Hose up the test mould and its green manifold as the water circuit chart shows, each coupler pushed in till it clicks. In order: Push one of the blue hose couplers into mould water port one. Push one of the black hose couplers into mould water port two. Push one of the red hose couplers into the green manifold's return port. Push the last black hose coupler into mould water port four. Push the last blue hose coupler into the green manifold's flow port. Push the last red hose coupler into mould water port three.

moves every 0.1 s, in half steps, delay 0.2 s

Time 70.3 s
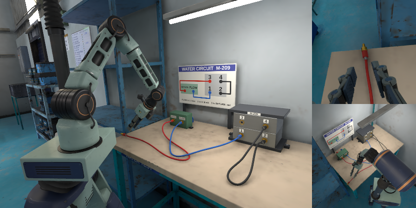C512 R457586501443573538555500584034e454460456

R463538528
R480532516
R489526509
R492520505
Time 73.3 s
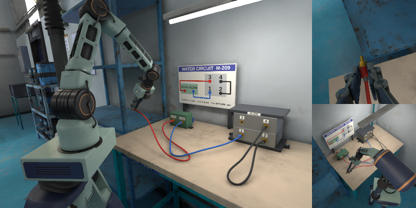C512 R468554507458573553578500562015e444443433

R585468465500536500500
R588478461500536498500
R588486459500534498500
R590492456498536500500
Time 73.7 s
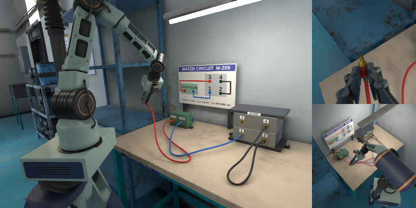C512 R486546499474573563592500538015e443440424

R590498456498536500500e506500495
R590500456500536498500e506502499
R590502454500536498500
R590502452498536500500
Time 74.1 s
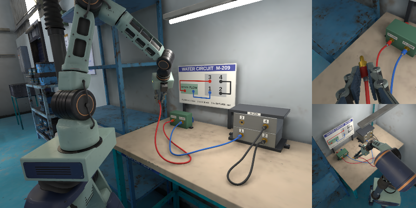C512 R506545489492573567599500512015e445440422

R590500454498538500500
R590500454500538498500
R590500454500536498500
R588500455498536500500e518508516
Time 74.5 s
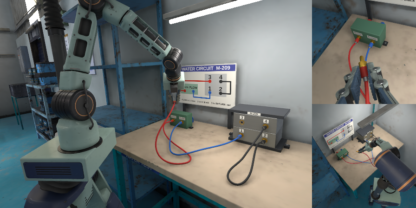C512 R528545477513574566598500480015e449441422

R590500454498536500500e518510520
R590502454500536498500e522512520
R590504452500536498500e524514520
R590506452500536498500
